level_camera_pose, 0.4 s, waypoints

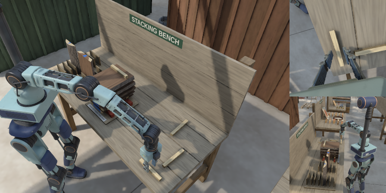R 39 1106 623, 1 100 0, 74 -1 68, 42. Base. Camera 1144, 1 69 72, 100 -1 0
R510777406501600500574499568042 B500500500

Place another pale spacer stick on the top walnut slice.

R510782406501600500574500568042
